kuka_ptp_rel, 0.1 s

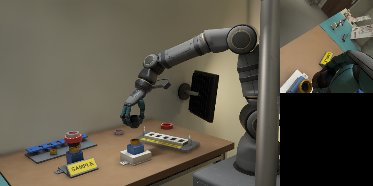R joints -46 4 -20 107 40 56 -80, 367 264 140, 0 -2 -100, 4 100 -2, 33, tips 13 16 104, 18 61 105, 3 62 106. Torso joints 472. Base. Camera -455 858 428, 78 -59 -18, -61 -79 -4

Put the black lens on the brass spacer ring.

PTP_REL {A1 1.30, A2 4.28, A3 0.83, A4 -5.29, A5 -0.55, A6 7.22, A7 -7.69}
GRIP(18.5)
